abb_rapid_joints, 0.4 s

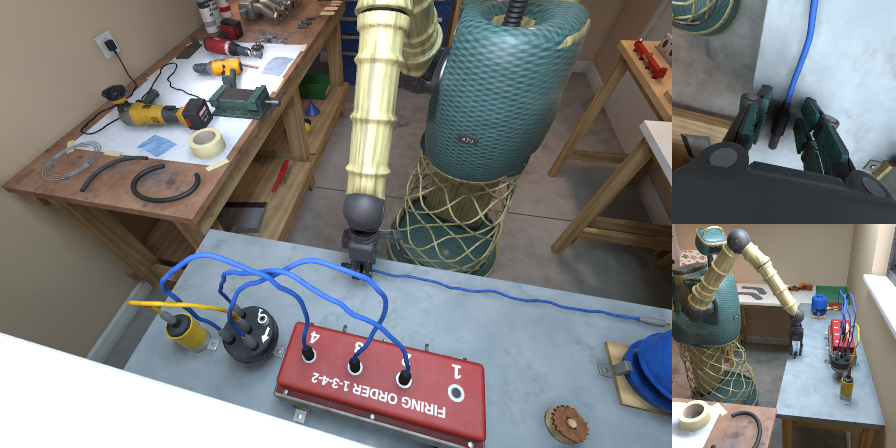R joints 144 -4 12 111 -7 -33 91, 686 -94 840, 0 0 -100, 96 29 0, 40. Torso joints 503. Base. Camera 1038 97 1536, -49 -37 -79, -52 85 -8
MoveAbsJ [144.5,-4.2,11.7,110.9,-6.7,-33.5,90.8], vmax, fine, tool0;
g_MoveTo 40.2;
Set_torso [502.6];
Set_base [0.0,0.0,0.0];

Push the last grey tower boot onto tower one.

g_MoveTo 0.2;
